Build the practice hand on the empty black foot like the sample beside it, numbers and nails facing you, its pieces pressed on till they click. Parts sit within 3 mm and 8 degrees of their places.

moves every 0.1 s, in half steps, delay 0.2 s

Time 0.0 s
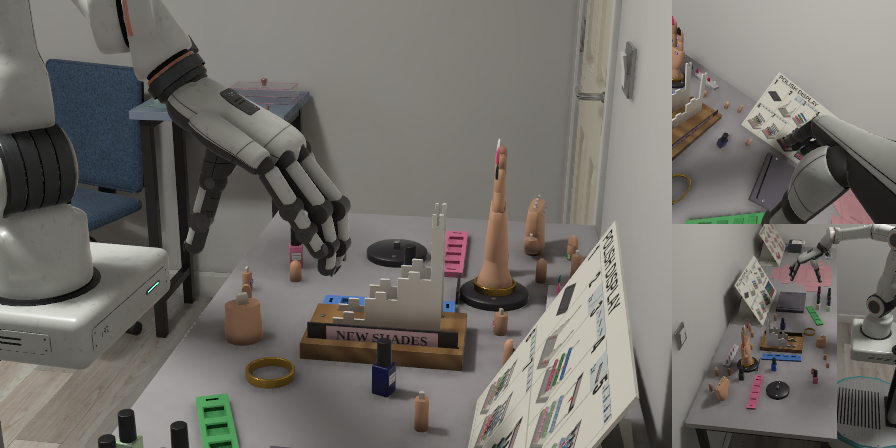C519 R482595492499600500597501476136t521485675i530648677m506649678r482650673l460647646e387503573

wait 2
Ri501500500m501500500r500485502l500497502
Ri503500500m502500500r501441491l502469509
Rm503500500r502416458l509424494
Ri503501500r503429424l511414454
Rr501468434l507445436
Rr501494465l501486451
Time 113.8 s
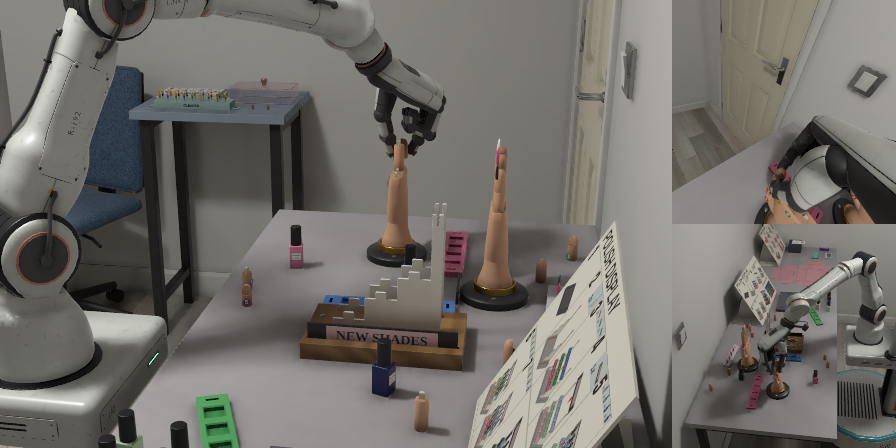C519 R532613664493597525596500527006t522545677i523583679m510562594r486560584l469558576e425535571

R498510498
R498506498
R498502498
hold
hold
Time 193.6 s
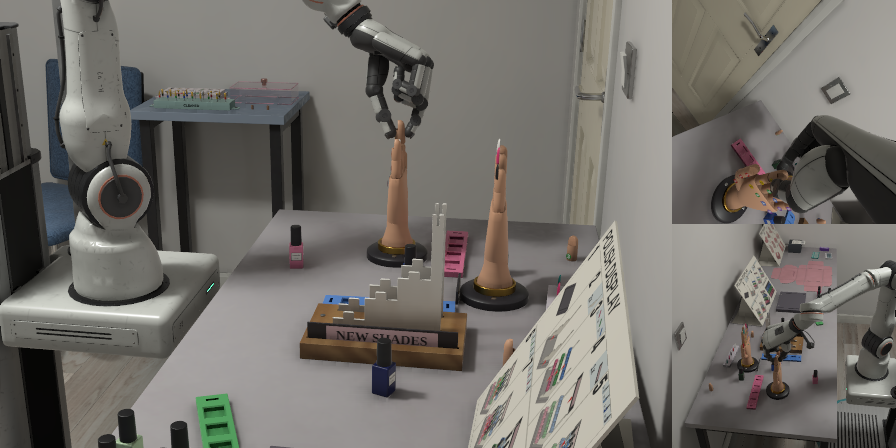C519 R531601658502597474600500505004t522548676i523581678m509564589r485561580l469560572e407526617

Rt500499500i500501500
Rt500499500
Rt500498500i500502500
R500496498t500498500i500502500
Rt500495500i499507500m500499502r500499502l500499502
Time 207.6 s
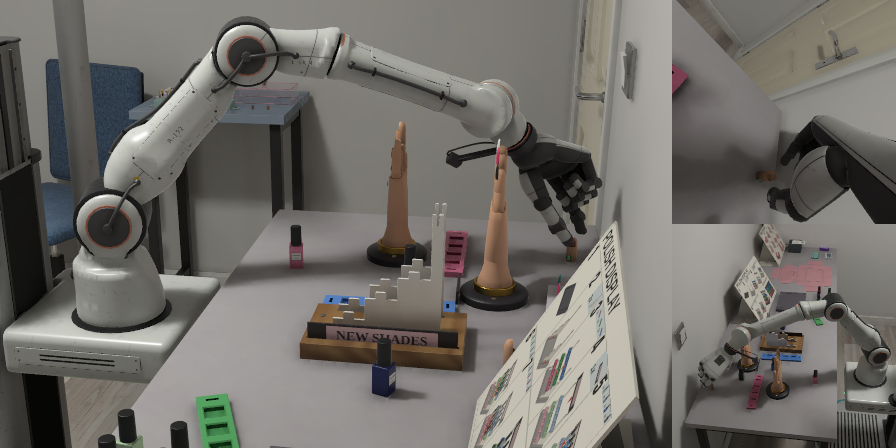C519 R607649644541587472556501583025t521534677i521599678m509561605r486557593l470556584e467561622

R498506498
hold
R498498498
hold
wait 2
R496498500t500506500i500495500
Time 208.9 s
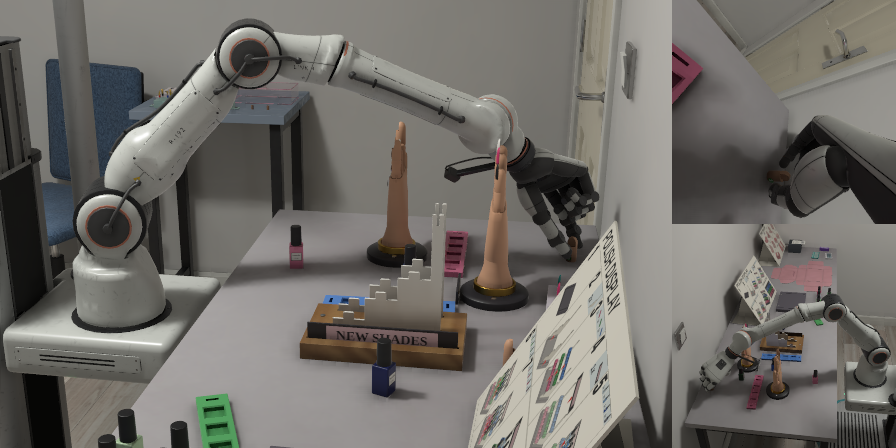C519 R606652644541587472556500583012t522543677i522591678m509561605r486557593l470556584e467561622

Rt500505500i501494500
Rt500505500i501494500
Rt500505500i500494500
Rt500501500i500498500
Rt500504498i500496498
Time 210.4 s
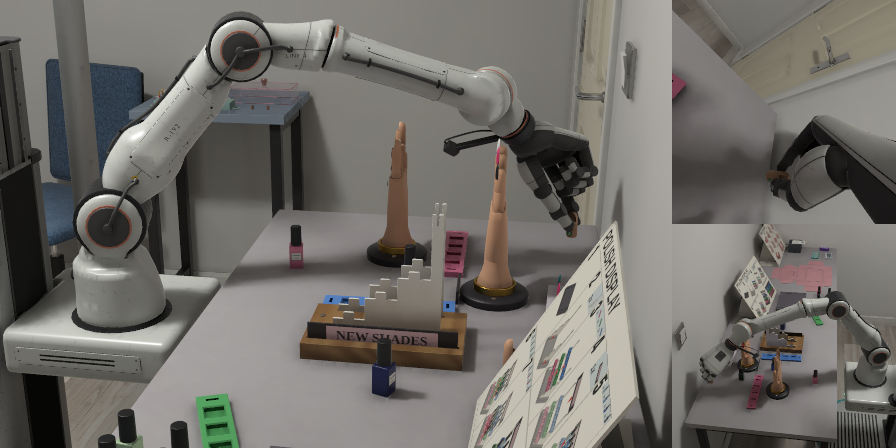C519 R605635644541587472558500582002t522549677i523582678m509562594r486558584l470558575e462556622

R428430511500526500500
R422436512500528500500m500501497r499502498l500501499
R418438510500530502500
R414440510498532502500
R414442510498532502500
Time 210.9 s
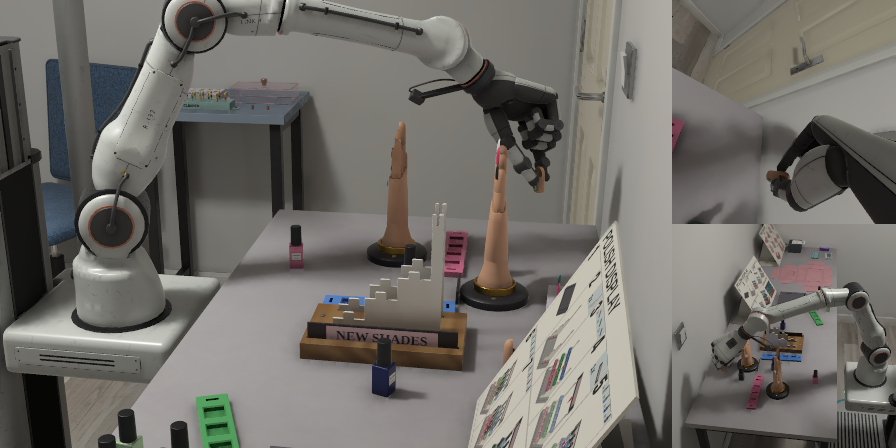C519 R586616646534587463575499566002t522549677i523582678m509563590r486560580l469559572e441545624

R414444512498532502500
R414446512498532502500
R410450512500534504500
R410454510500534504500
R408460510498536504500
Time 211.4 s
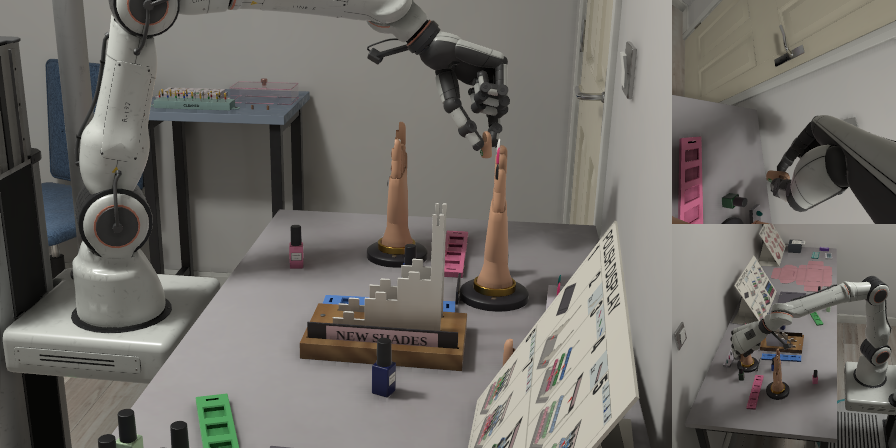C519 R563601649522587455591498541002t522549677i523582678m509563589r486560580l469560572e423540623

R406464510498536504500
R404474513498536504500
R410484510498534504500
R430492507498528504500
R446498505498520504500
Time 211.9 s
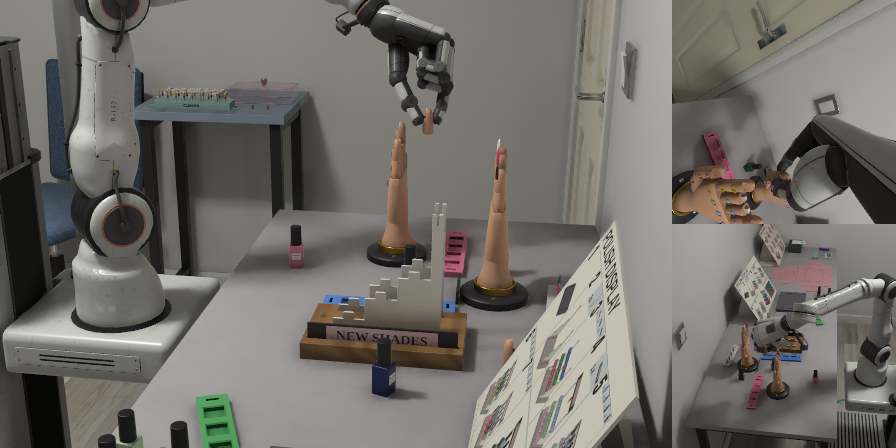C519 R538593652507587451599498510002t522549677i523582678m509563589r486560580l469560572e413539620

R470504503498512504500
R486504501
R496502500
hold
hold
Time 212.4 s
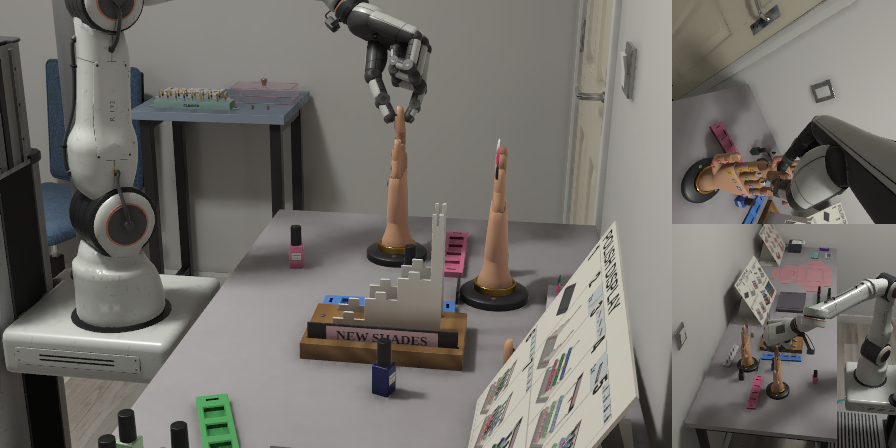C519 R530593653501587450600499500002t522549677i523582678m509563589r486560580l469560572e412538620

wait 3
R498500498
hold
R500500498
hold
hold
R498510500
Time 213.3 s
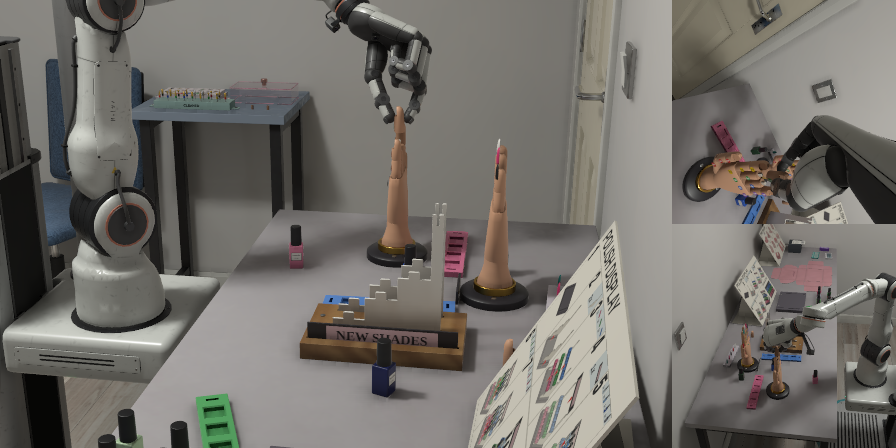C519 R530593653500587450600500500002t522549677i523582678m509563589r486560580l469560572e412538620

R498520504500502500500
R500520502
R500514500
R500512498
R498512498
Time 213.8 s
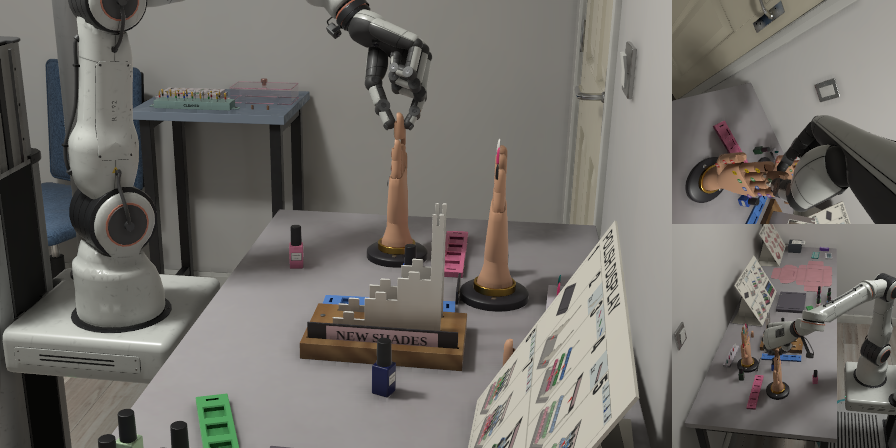C519 R530597653500586450600500499002t522549677i523582678m509563589r486560580l469560572e413539620

hold
hold
Rt502507498i501494498r500501499
Rt500502499i500498499
Rt500499500i500501500r500499500
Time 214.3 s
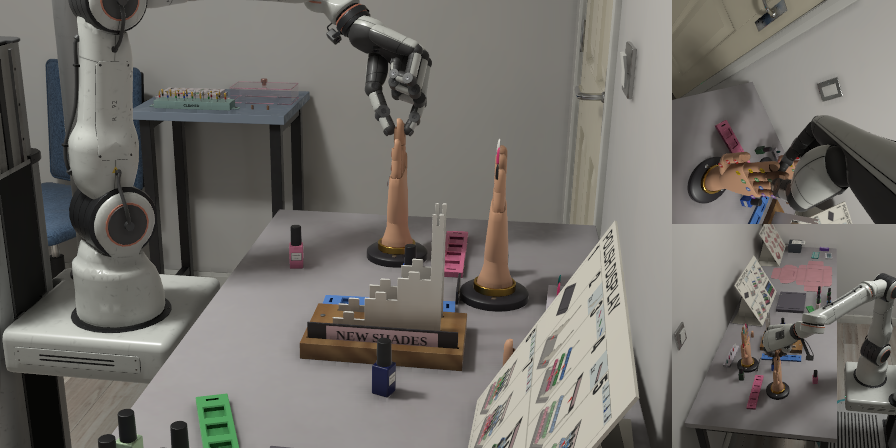C519 R530599653500586450600500499003t521549677i523582678m509563589r486560580l469560572e413539620

Rt500499500i500501500r500499500
Rt500498500i500502500
Rt500498500i500502500
Rt500494500i499507500m500499502r500500502l500499502
R500498498t500490500i498511500m500497505r500499502l500500504
Rt500489500i498513500m500499510r500498508l500498505
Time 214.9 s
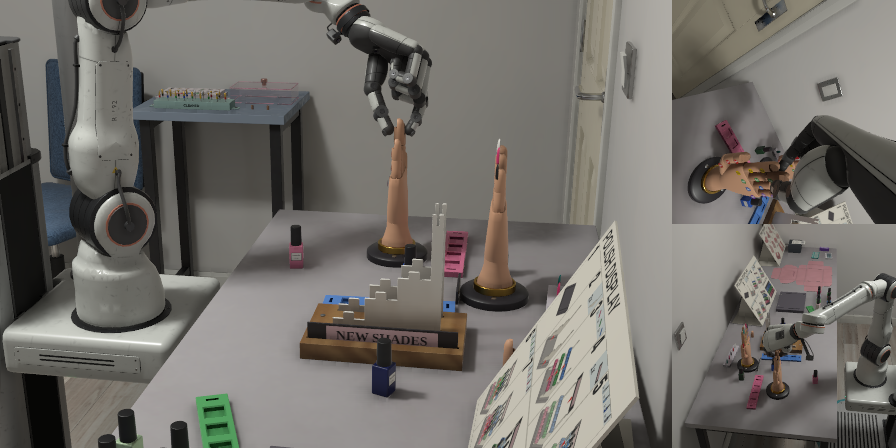C519 R530599653500586450600500499008t521545677i523586678m509563590r486560580l469559573e413539620

Rm500500507r500499506l501497508
Ri500504500m500500504r500499505
Rm499500503r500500503l501500504
R498496498502500500500m499500503r500500503l501500503
R498478496510500500500m500500503r500500503
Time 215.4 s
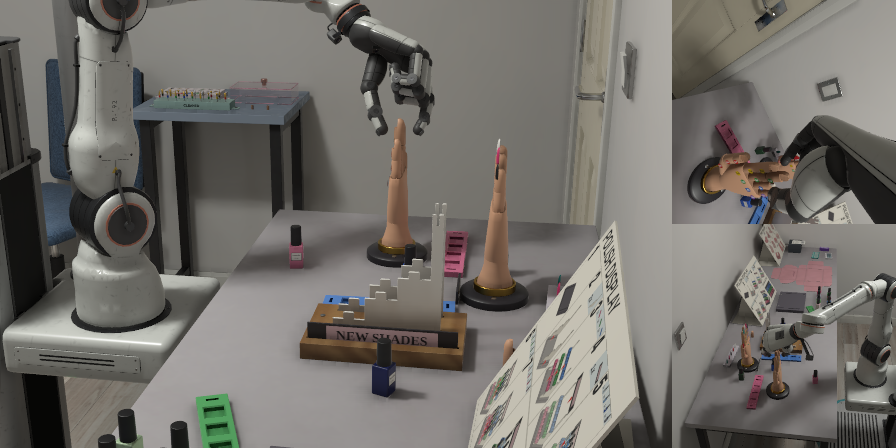C519 R530599653500586450600500499024t521534677i522599678m509561599r486558589l469556582e413539621

R500458492518500499500m500500503r500500503
R504450490526500499500m500500503r500500503l500499501
R510454492534500500500m500500503
R519470489540498500500m500501503
R527486487542500498500
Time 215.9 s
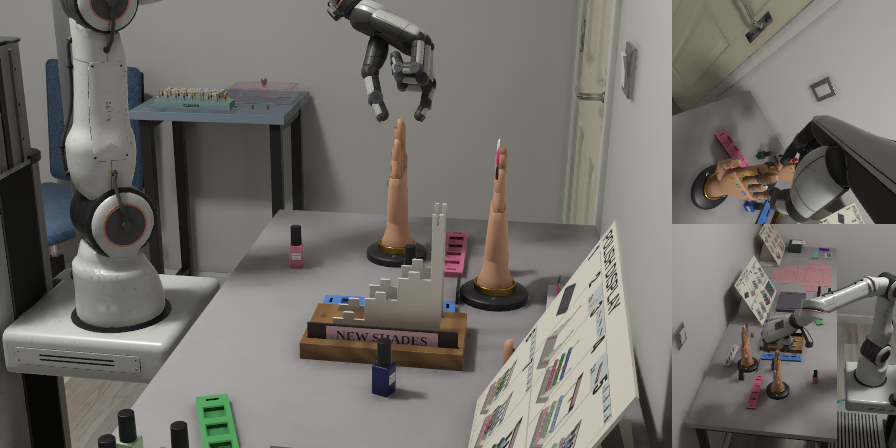C519 R532589653499596471600501499025t521534677i522599678m509561604r486558593l469555585e409538618

R531496486542500498500r500499500
R529500489538500498500
R518506491524500499500
R504514496
R498520498
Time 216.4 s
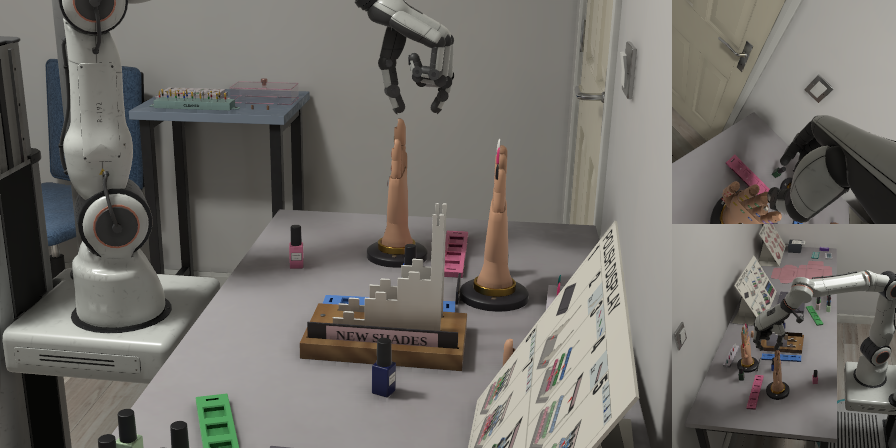C519 R539590652499600500600501500025t521534677i522599678m509562605r486557593l469555585e408538617

R498524500
R498534498
R500548498
R502548498
R502548498
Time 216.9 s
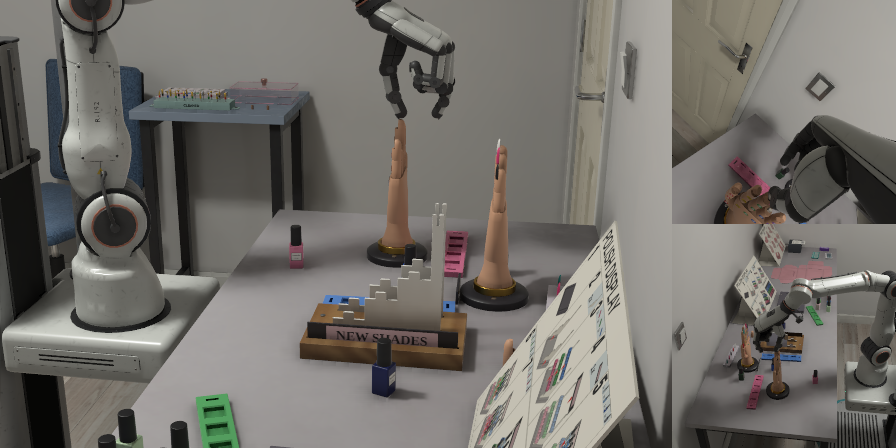C519 R538591653500600501600500500023t521536675i522599678m509562605r486557593l469555585e407538617

Rt501498502
Rt501497502
R502542498
R502514498t501496503
R502484498t501495503
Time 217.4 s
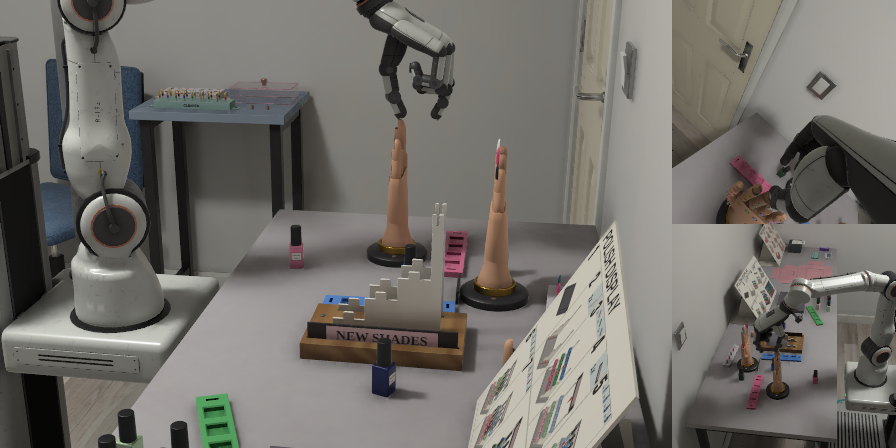C519 R538591653497600501600503500022t521537676i522599678m509562605r486557593l469555585e408538617

R502470498t501495502
R498466498t500499500
R498480498t500502499
hold
Rt500502499
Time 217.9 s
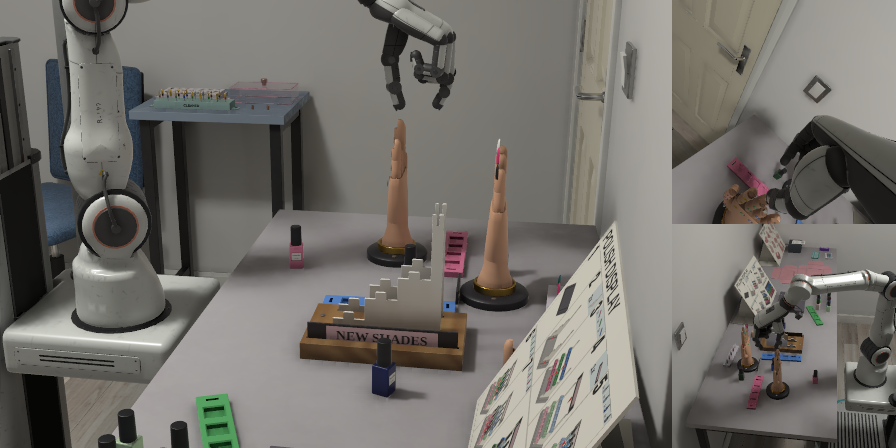C519 R539586652500600500600500500025t522534677i522599678m509562605r486557593l469555585e408538617

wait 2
R498494498
R498486498e498486500
R500476498e498474500
R500466498e500464500
R498460498e500460500
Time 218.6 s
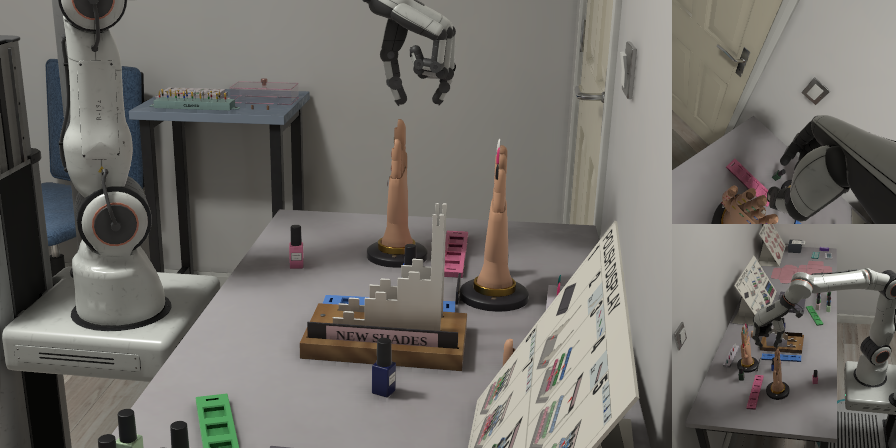C519 R539583653500600500600500500025t522535677i522599678m509562605r486557593l469555585e408536617

R498450498e500458500
R498446498e500458500
R498450498e500458500
R500456500e500458500
R500458500e500458500
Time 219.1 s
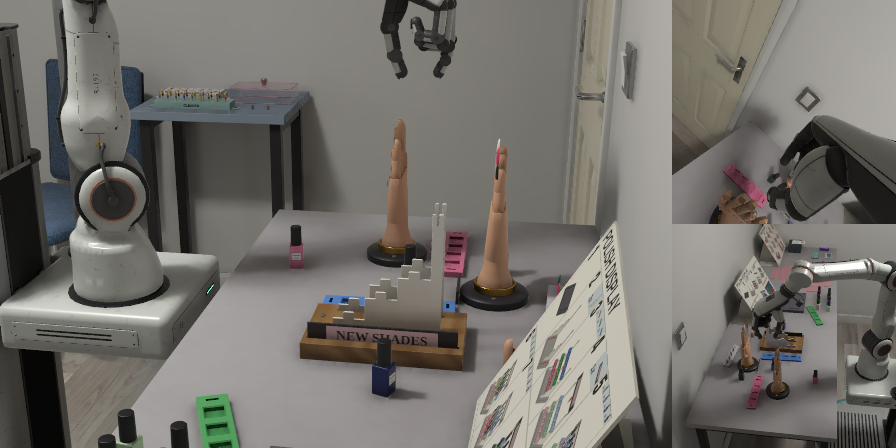C519 R538569652500600500600500500025t522535677i522599678m509562605r486557593l469555585e408524617

R498458498e498458500
R498456498e498458500
R498456498e498458500
R498458498e498460500
R498460498e498460500
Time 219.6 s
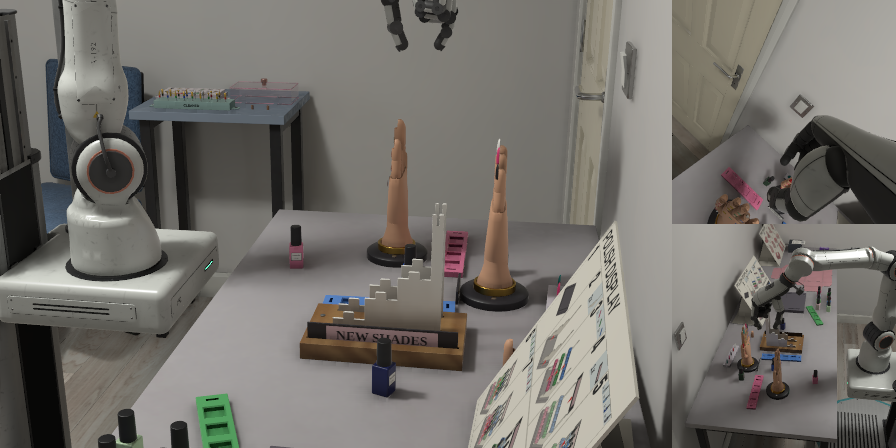C519 R539559653500600500600500500025t522535677i522599678m509562605r486557593l469555585e408513617

R500460498e498458500
R500458498e498458500
R498456498e498458500
R498456498e498458500
R498458498e498458500
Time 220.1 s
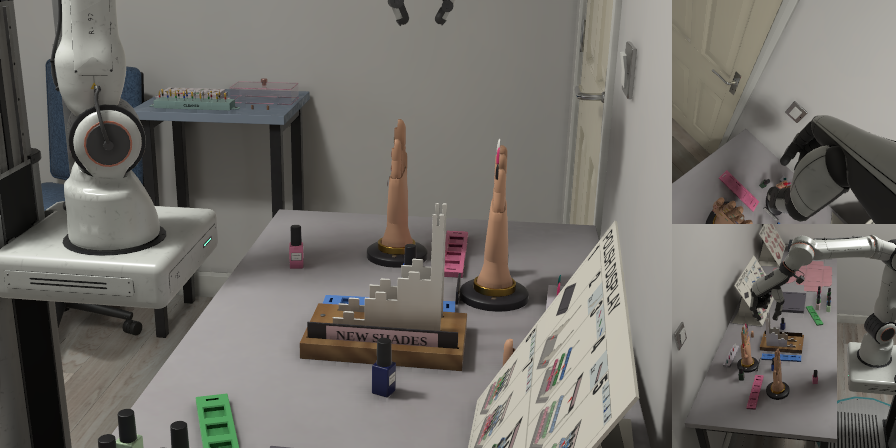C519 R539547653500600500600500500025t522535677i522599678m509562605r486557593l469555585e408502617

R498458498e498458500
R498456498e500460500
R500458498e500460500
R500460498e498458500
R498460498e498458500
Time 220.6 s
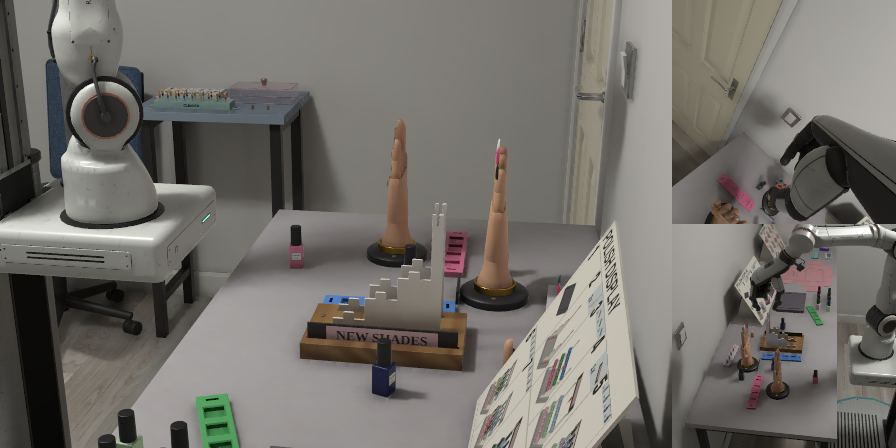C519 R539536653500600500600500500025t522535677i522599678m509562605r486557593l469555585e408490617

R498456498e498458500
R498458498e498458500
R498466498e496458498
R498478498e496468498
R498488498
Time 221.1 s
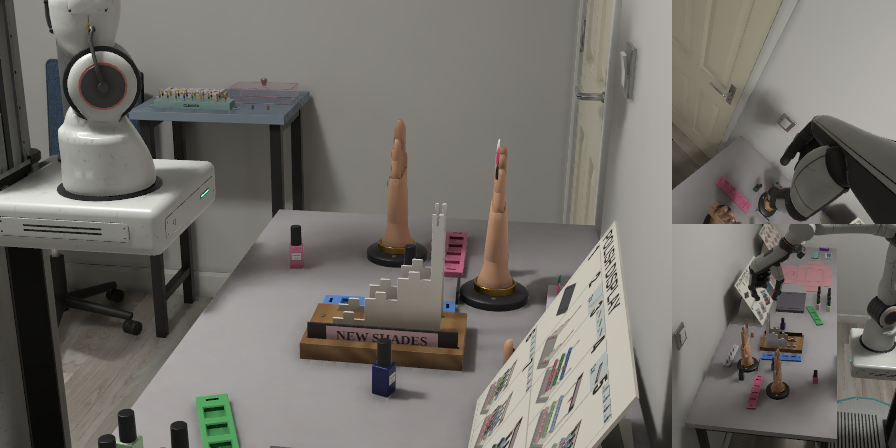C519 R539526653500600500600500500025t522535677i522599678m509562605r486557593l469555585e408479617

hold
hold
hold
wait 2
R500522492
R503548484
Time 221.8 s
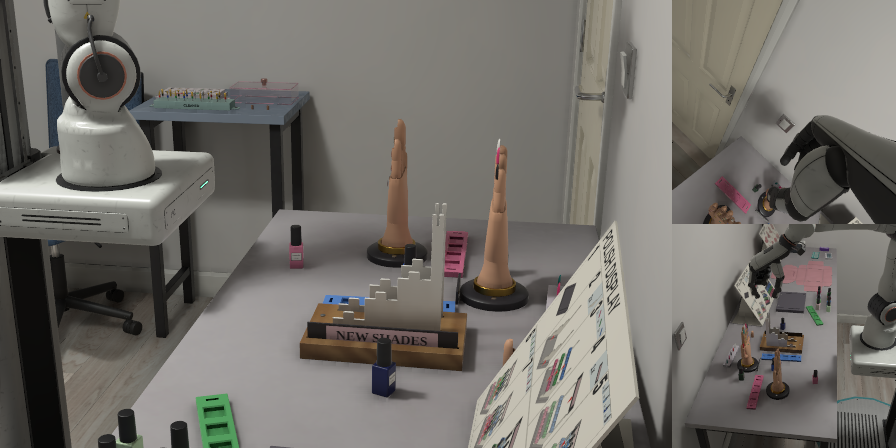C519 R539525653500600500600500500025t522535677i522599678m509562605r486557593l469555585e408477617

R506568466500496500500
R509574447500494498500
R513572431500494498500
R514568419500492498500
R518562413500492498500
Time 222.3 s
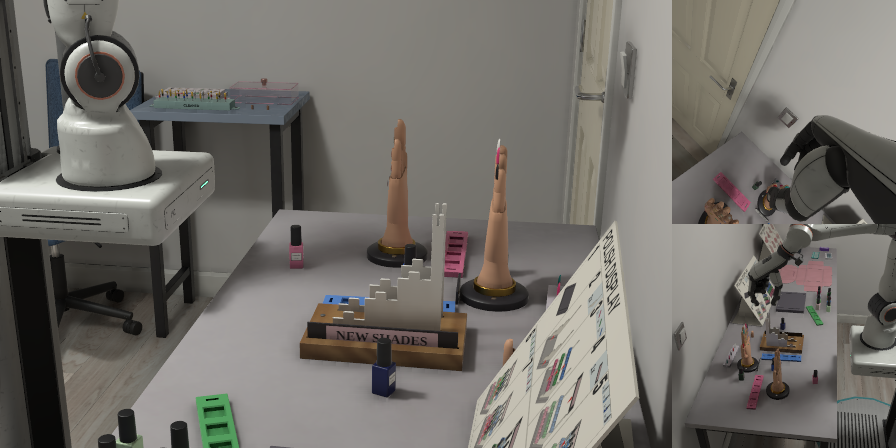C519 R540540645500600500600500503025t522535677i522599678m509562605r486557593l469555585e406477617

R518560413500492498500
R516556415500492498500
R516558415498492500500
R516558413498492500500
R518558415498492498500
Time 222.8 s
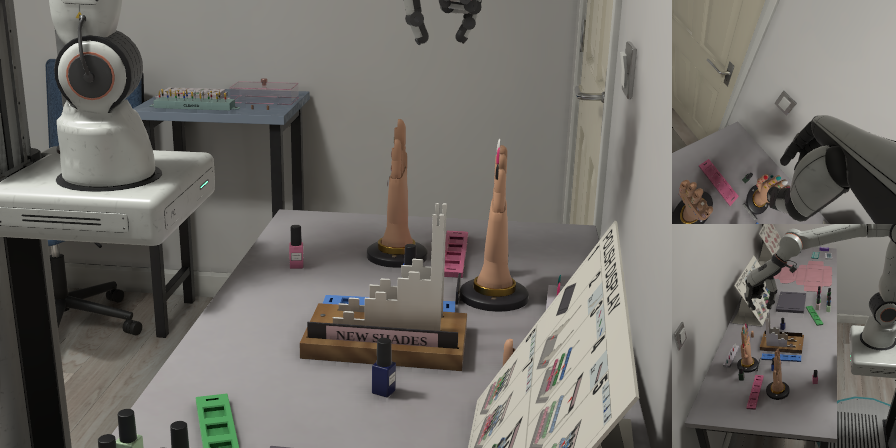C519 R545557622500600501599500512025t522535677i522599678m509562605r486557593l469555585e412477617

R516558413500492498500
R516556415500490498500
R518558413498490498500
R516558417498492498500
R516560415498492500500
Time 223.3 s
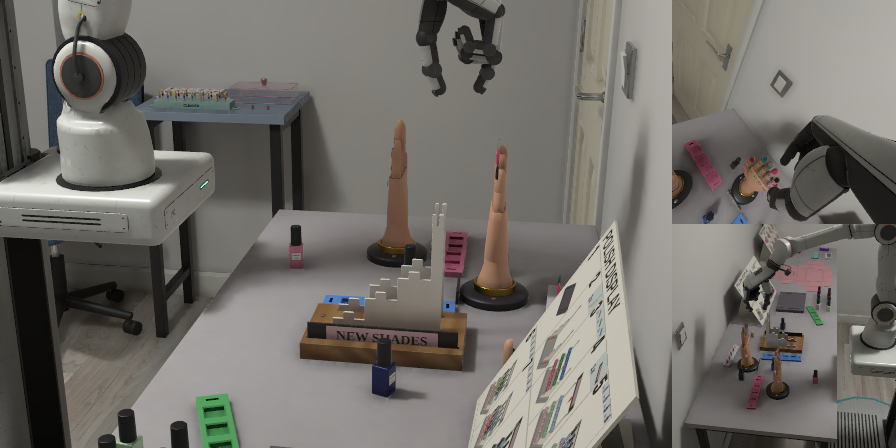C519 R550574599500600501598500521025t522535677i522599678m509562605r486557593l469555585e425479612

R516556415498492498500
R516558415498492498500
R516558415498492498500
R516558417500490500500
R516558415500490498500
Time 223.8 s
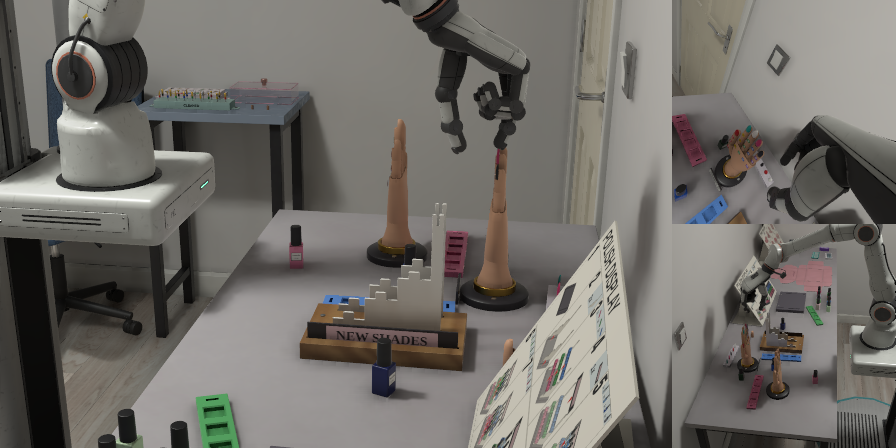C519 R555590576500600500596500529025t522535677i522599678m509562605r486557593l469555585e441485601

R516560415498492498500
R516556419498492498500
R514562421498492498500
R515568427498494498500
R511580441498494500500
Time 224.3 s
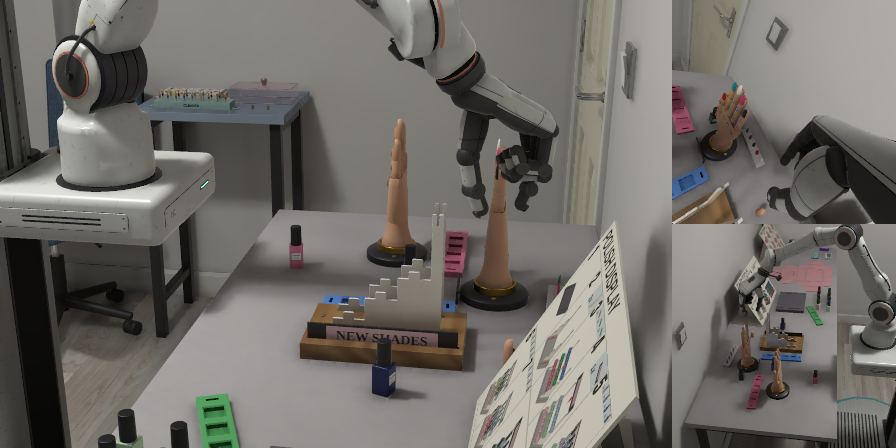C519 R560607553500600500593500537025t522535677i522599678m509562605r486557593l469555585e455498585

R508588456
R505592476500498498500
R502592492
R500576502
R498552504
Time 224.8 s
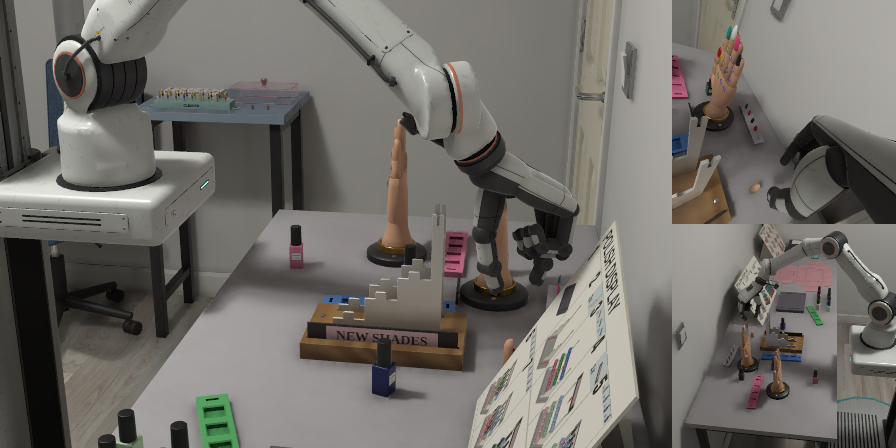C519 R563630541499600501591500542025t522535677i522599678m509562605r486557593l469555585e465513574

R498528504
R498510502
hold
hold
hold
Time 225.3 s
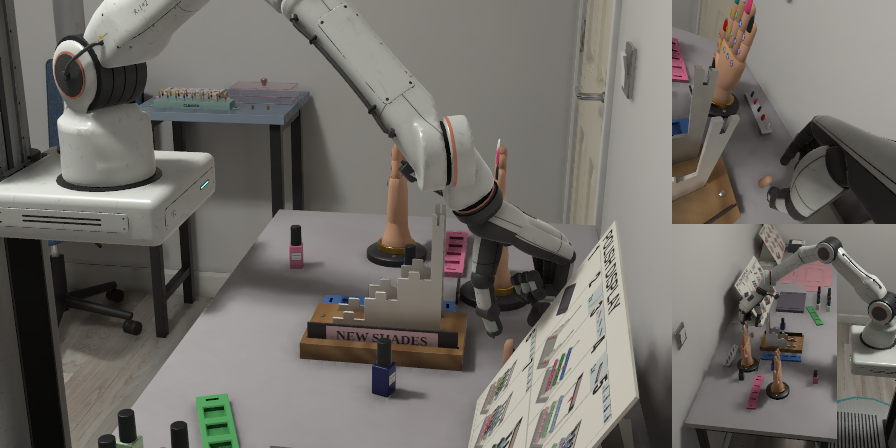C519 R563641541500600500591500541025t522535677i522599678m509562605r486557593l469555585e467516573

hold
R500498502
R500496504
hold
R498498504
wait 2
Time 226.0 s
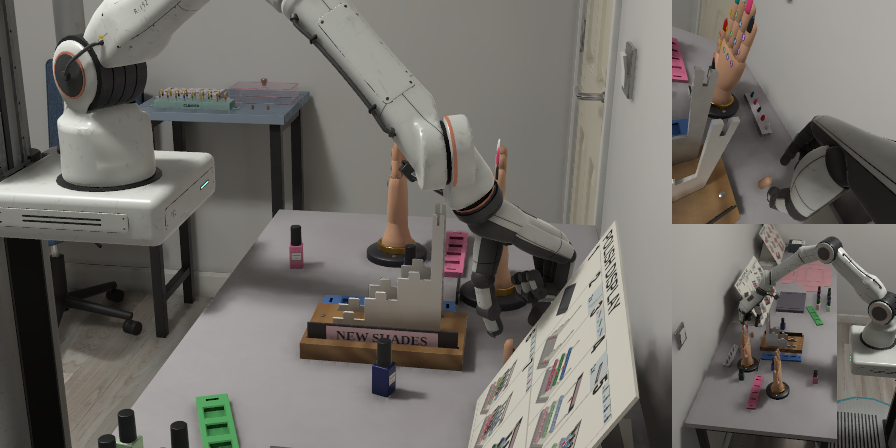C519 R563641541500600500591500541025t522535677i522599678m509562605r486557593l469555585e467516573

R494520504
R490542508
R492552508
R498544502
R498526500
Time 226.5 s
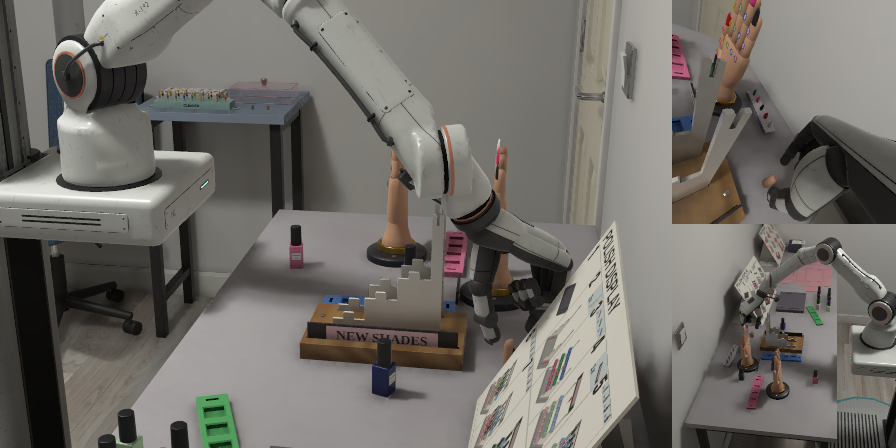C519 R562648543500600501591500541025t522535677i522599678m509562605r486557593l469555585e469519572

R498510500
hold
hold
hold
Rt500506500i500494500
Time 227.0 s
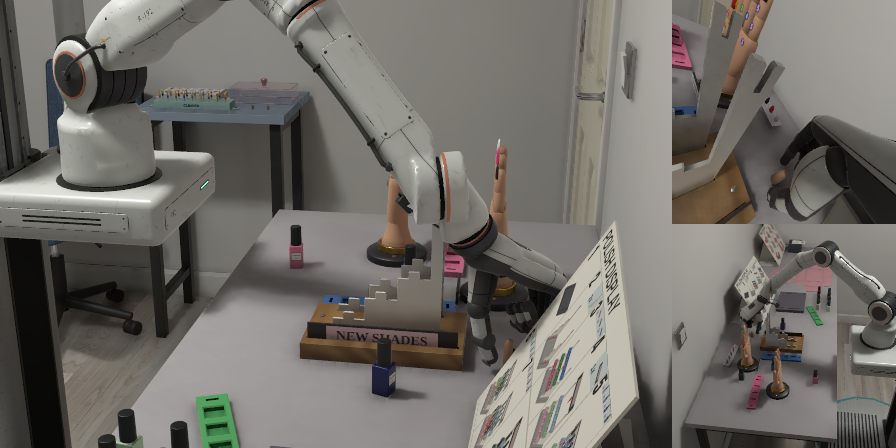C519 R562652543500600500591500541025t522535677i522599678m509562605r486557593l469555585e470521571

R498498500
Ri500494500
Rt500505500i500494500
Rt500505500i500494500
Rt499505500i500494500
Rt499505500i500494500
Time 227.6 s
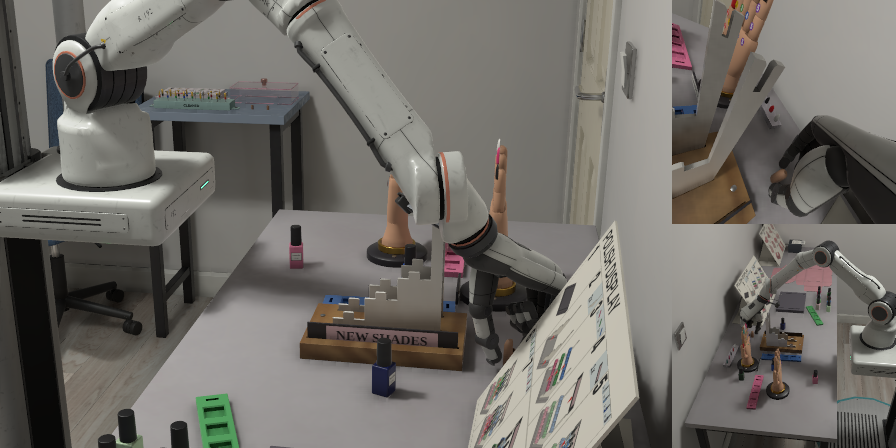C519 R562652542500600500591500541012t522543677i522590678m509562605r486557593l469555585e470521571

Rt499505500i500494500
Rt500505500i501494500
Rt500501499i500498499
Rt501504498i501495498m500500499l501500499
Rt501508497i501492497m500500496r500501497l501501497
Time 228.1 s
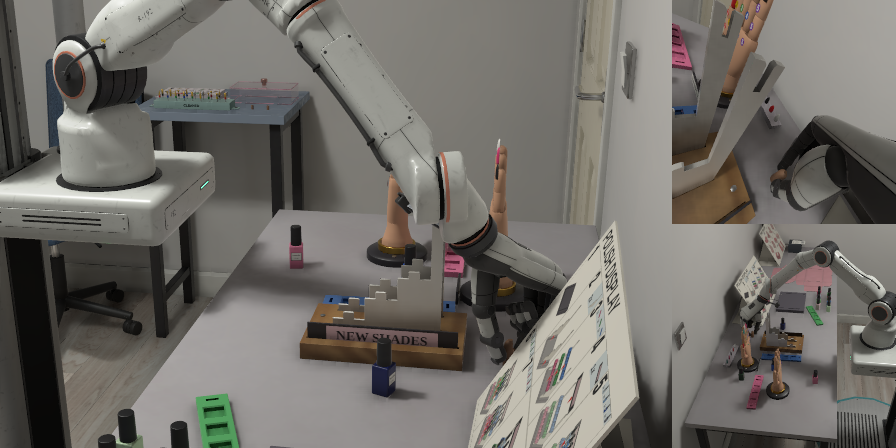C519 R562652542500600500591500541004t521547677i522583679m509562606r486557593l469555585e470521571

Rt501511497i501490497m500499495r500500496l501501496
Rm500500495r500500496l501501496
Rm500500495r500500496l501501496
Rt502510498m500500496r500500496
Rm500500496r500501496l500501497
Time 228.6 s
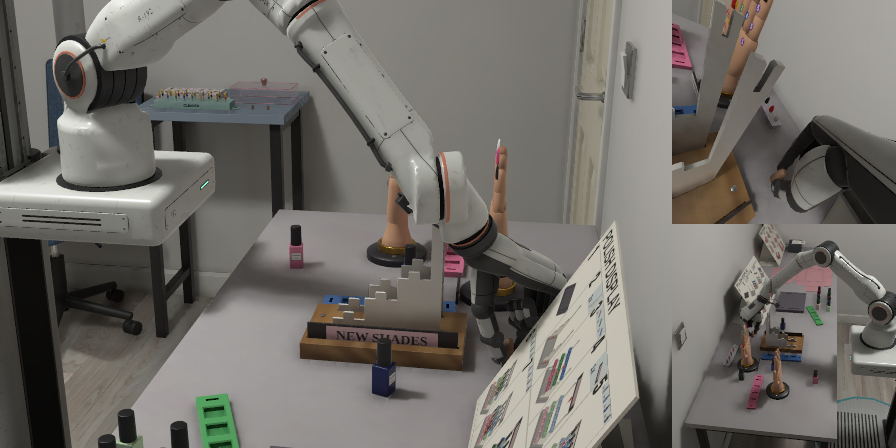C519 R562652542500600500591500541002t520549676i523582678m509562599r486557589l470556580e470521571

Rm500500496r500501496l500501497
hold
Rm500500496r499501496l500501497
Rm500500496l500501497
hold
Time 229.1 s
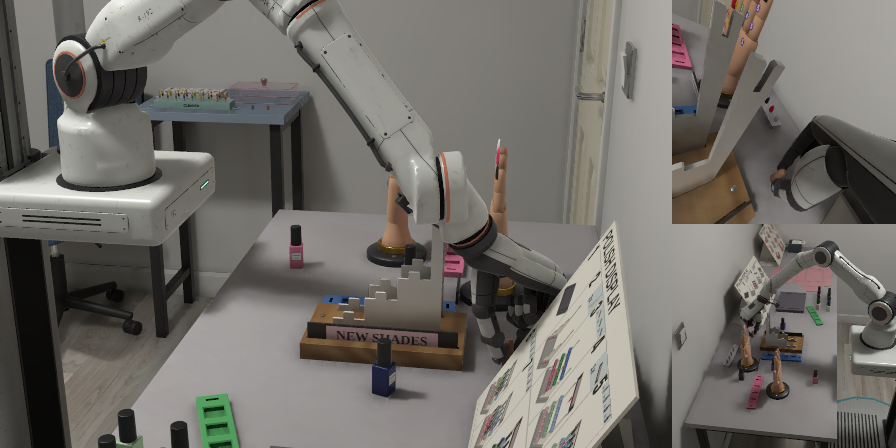C519 R562652542500600500591500541002t520549677i522582678m509562593r486558582l470558574e470521571

Rt503509497m500501497r500502498l500501498
hold
hold
R498480502m500501499r499502499
R496458502
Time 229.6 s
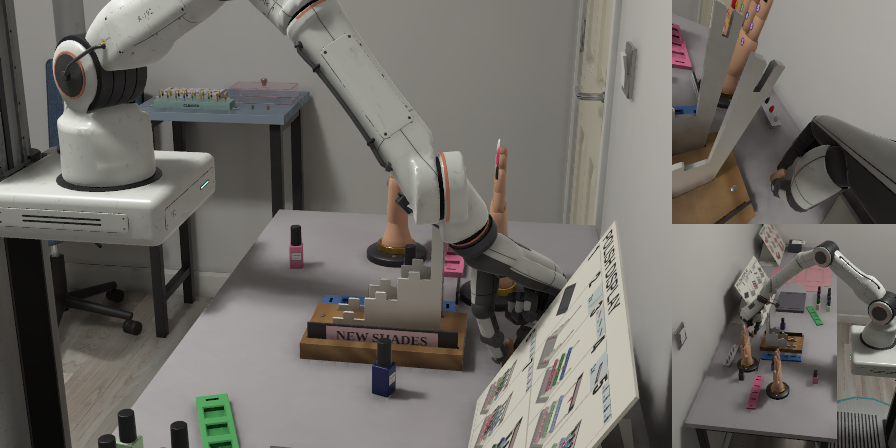C519 R562652542500600500591500541002t521549676i522582678m509564590r486560580l469560572e470521571

R496430500
R498410500
R498394502
R498392506500502500500
R499394518500512502500
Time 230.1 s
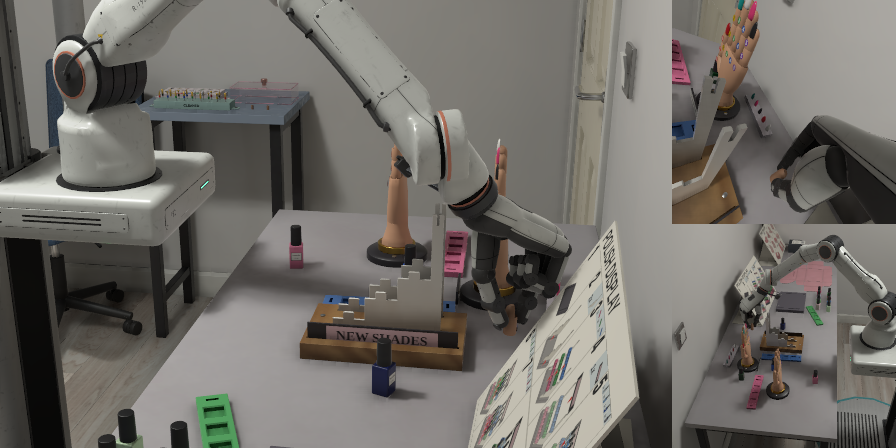C519 R562633542501600500591499541003t521549676i522582678m510564589r485561579l469560572e464511575

R500398534500522502500
R501406554500536502500
R499416564502546500500
R499436562500544500500
R497454554500538502500
